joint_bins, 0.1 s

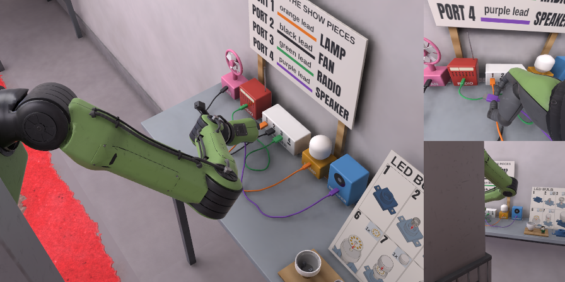R joints -24 54 98 -52 124, 405 -529 43, 50 4 -87, 15 -99 4, 5, tips 18 32 106, 18 60 108, 7 45 64, -10 43 56. Torso joints 824. Base. Camera -597 -463 1127, 67 1 -74, -7 -99 -8

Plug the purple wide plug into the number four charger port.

129 127 128 122 131 0 128 128 128 128 128 128 128 128 128 128 128 128 128 128 128 128
